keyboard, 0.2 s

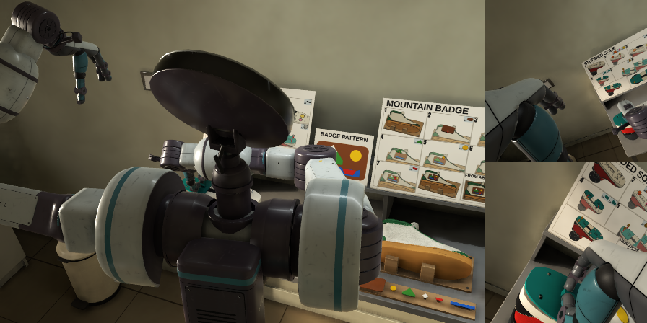R -251 1005 1366, 1 100 5, 50 -5 86, 0, tips 24 44 133, 27 69 135, 9 56 79. L -478 534 1241, 0 100 0, -24 0 -97, 119, tips 21 14 152, 30 -130 154, 6 -130 154. Base. Camera 1216, -6 56 83, 99 10 0

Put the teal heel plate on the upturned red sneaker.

-
